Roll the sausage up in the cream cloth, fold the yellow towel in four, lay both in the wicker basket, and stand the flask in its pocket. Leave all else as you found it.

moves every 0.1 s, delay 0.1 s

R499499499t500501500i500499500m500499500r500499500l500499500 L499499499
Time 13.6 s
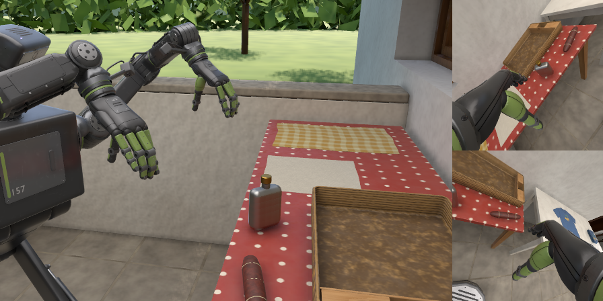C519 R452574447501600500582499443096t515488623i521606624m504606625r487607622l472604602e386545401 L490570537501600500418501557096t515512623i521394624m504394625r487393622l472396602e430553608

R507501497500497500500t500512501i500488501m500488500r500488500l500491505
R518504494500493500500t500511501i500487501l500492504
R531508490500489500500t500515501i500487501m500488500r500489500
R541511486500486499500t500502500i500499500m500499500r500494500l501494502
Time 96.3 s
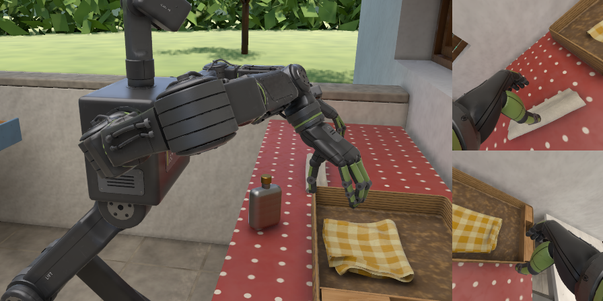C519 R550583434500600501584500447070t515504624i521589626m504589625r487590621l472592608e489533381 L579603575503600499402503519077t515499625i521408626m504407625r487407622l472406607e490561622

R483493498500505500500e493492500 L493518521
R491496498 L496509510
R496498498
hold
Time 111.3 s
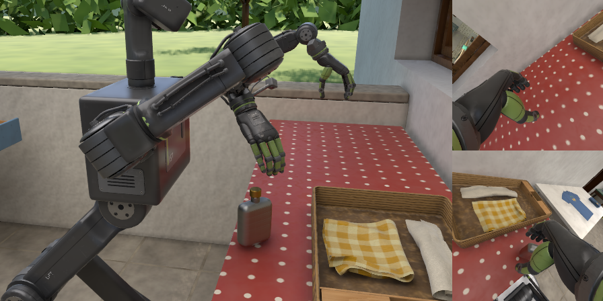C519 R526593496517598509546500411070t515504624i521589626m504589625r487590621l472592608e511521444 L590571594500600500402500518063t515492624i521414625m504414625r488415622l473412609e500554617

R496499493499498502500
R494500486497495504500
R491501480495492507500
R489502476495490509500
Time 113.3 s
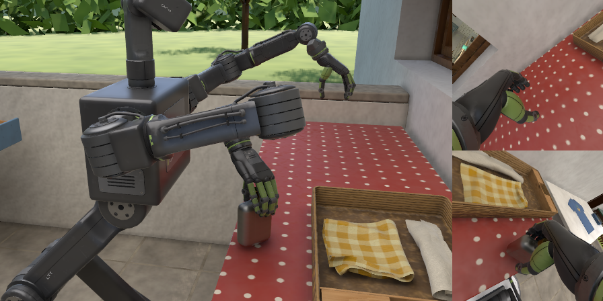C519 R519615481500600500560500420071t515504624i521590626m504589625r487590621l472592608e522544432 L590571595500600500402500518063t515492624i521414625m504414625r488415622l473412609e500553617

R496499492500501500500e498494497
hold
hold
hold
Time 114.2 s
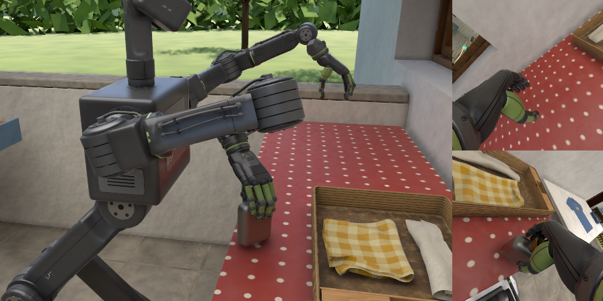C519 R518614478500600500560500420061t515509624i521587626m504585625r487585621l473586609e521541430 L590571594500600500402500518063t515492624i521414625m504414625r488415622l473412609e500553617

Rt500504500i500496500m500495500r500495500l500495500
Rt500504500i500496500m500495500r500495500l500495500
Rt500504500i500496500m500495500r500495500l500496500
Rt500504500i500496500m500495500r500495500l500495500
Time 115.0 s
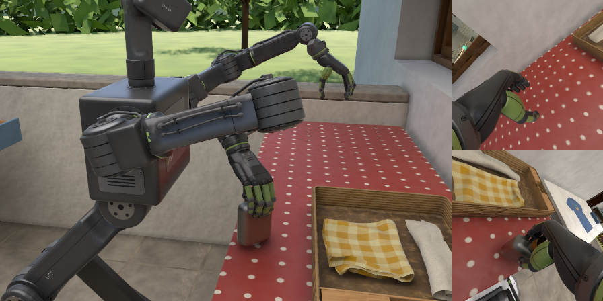C519 R518614478500600500560500420042t515519624i521577626m504574626r487573622l473574609e521541430 L591571594500600500402500518063t515492624i521414625m504414625r488415622l473412609e500553617

Ri500493500m500501500r500501500l500495500
Rt500506499i500497499m500497499r500499500l500500499
Rt501519497i499493499m500494499l500499500
Rt502530493i499488497m500492498r500497499
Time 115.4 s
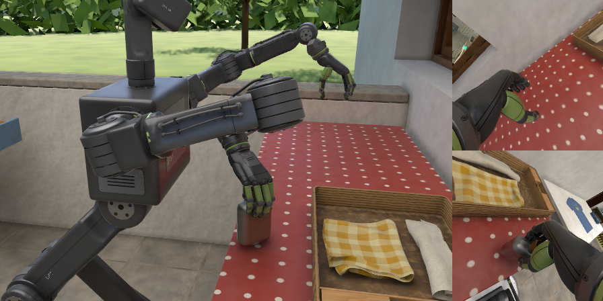C519 R518614478500600500560500420040t515517624i521572626m504574625r487573622l472570609e521541430 L591571594500600500402500518063t515492624i521414625m504414625r488415622l473412609e500553617

Rt502530491i499485496m500492498r500496499
Rt502529491i500483496m500491497
Rm500490497l501498500
hold
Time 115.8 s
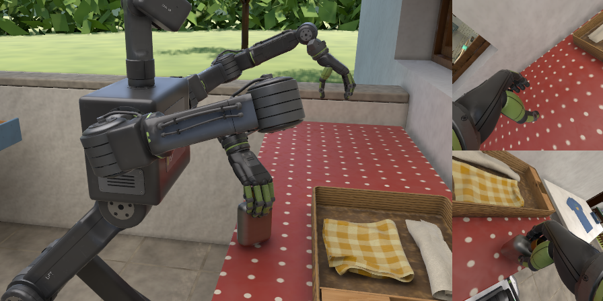C519 R518614478500600500560500420036t516522624i521573626m504573625r487572621l472571609e521541430 L590571594500600500402500518063t515492624i521414625m504414625r488415622l473412609e500553617

Rt501528491r501496499
hold
R499497499
R499486499e493480502
R500473499e484460504
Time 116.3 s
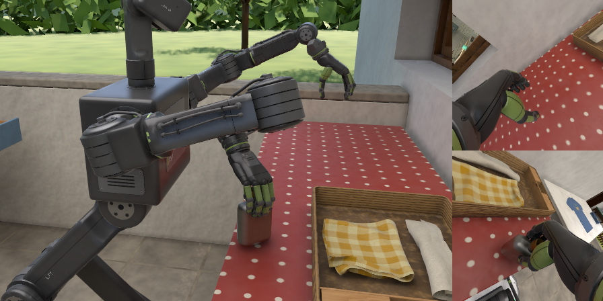C519 R518614478500600500560500420036t516522624i521573626m504572625r488571621l473570609e521541430 L591571594500600500402500518063t515492624i521414625m504414625r488415622l473412609e500553617

R499461500e479452500
R499454499t499529491e474453496
R502453496e475462490
R506456491500501500500e475469485
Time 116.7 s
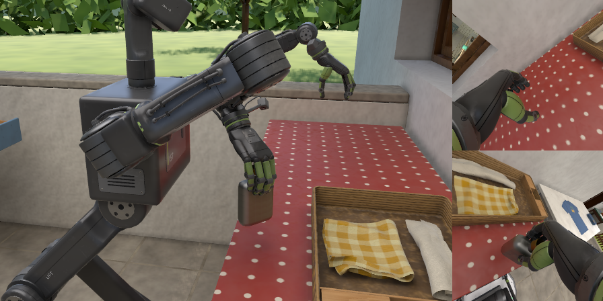C519 R518598478500600500560499420036t516521624i521573626m504572625r488571621l473570609e512523430 L590571595500600500402500518063t515492624i521414625m504414625r488415622l473412609e500553617

R516467480500506500500e478477479
R525479469500510500500e485490474
R531490462500512500500e492501472
R533497459500512500500e490498477
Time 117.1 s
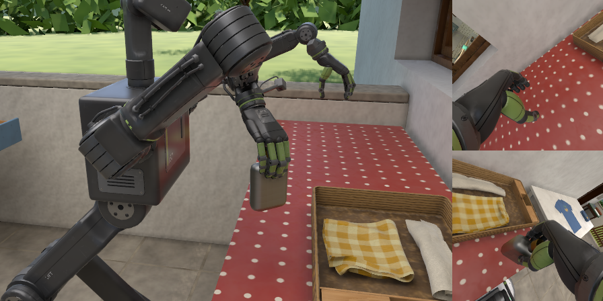C519 R526586468500600500551500414036t516521624i521573626m504572625r488571621l473570609e503514420 L590571594500600500402500518063t515492624i521414625m504414625r488415622l473412609e500553617

R533500458500512500500e491499481
R532500459500512499500e496505481
R532500459499512499500e500510482
R533500458499512499500e501511485
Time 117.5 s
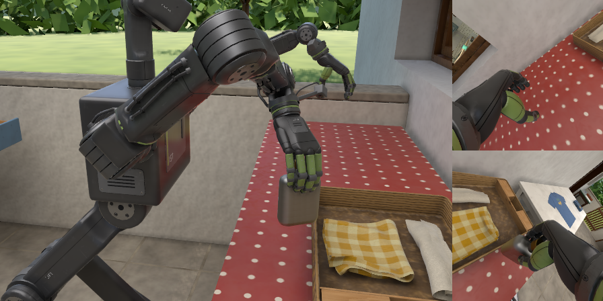C519 R541587451500600500535501406036t516521624i521573626m504572625r488571621l473570609e500515410 L590571594500600500402500518063t515492624i521414625m504414625r488415622l473412609e500553617

R533500458500512499500e502511488
R533500459500512500500
R532500460499511500500
R532500459499511499500
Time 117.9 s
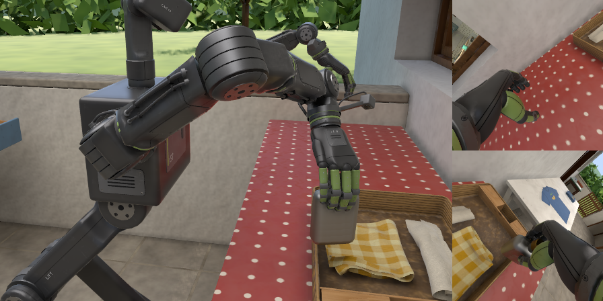C519 R556588433499600501517501402036t516521624i521573626m504572625r488571621l473570609e501520404 L591571594500600500402500518063t515492624i521414625m504414625r488415622l473412609e500553617

R532499459499512499500t498529491m501491497
R533499459500512499500
R533500460500512499500
R533500460499511499500
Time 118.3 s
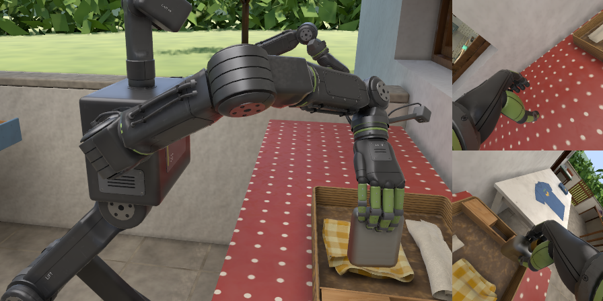C519 R570589415499600501500501400036t515521624i521573626m504572625r488572621l473570609e504526403 L591571594500600500402500518063t515492624i521414625m504414625r488415622l473412609e500553617

R531499462499511499500
R528499466499510499500
R519504476500507499500
R510508487500504499500
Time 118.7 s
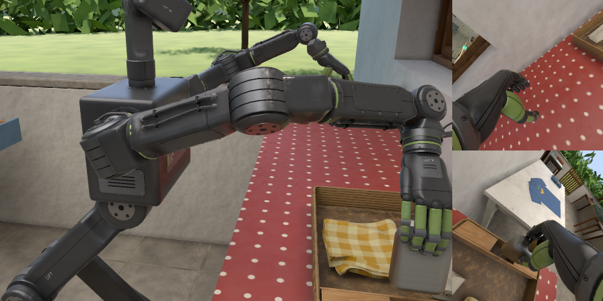C519 R583590399499600500484500401036t515521624i521573626m504572625r488572621l473570609e511534407 L591571594500600500402500518063t515492624i521414625m504414625r488415622l473412609e500553617

R503505496
R500500499
hold
hold
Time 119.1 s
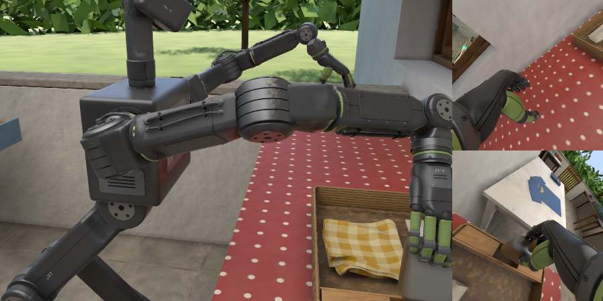C519 R585592397500600500482500402036t515521624i521573626m504572625r488572621l473570609e514538409 L590571594500600500402500518063t515492624i521414625m504414625r488415622l473412609e500553617

R500504501500497500500
R501509503501494500500
R500511502501495500500
R500510501501497499500
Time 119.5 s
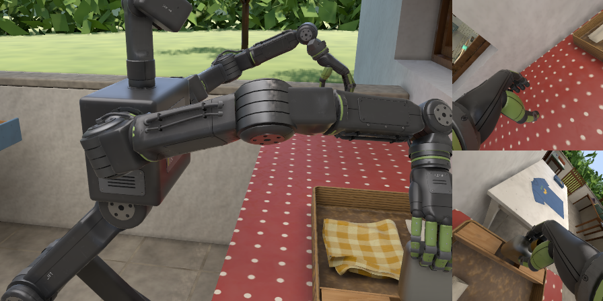C519 R586595398500600501487501401036t515521624i521573626m504572625r488572621l473570609e514539408 L591571594500600500402500518063t515492624i521414625m504414625r488415622l473412609e500553617

R499510500
R499509500
R498506500
R499504499
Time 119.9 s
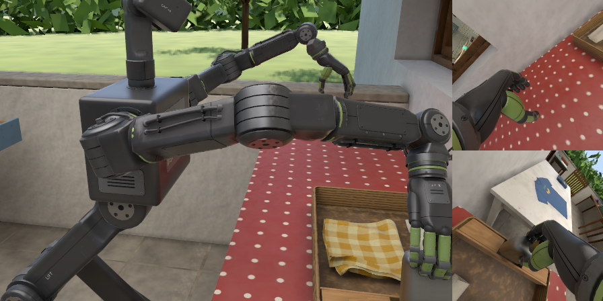C519 R586599399501600501489501401036t514521624i521572625m504572625r488572621l473571610e514540407 L590571595500600500402500518063t515492624i521414625m504414625r488415622l473412609e500553617

R500503499500500501500
hold
R499501500
R499497500
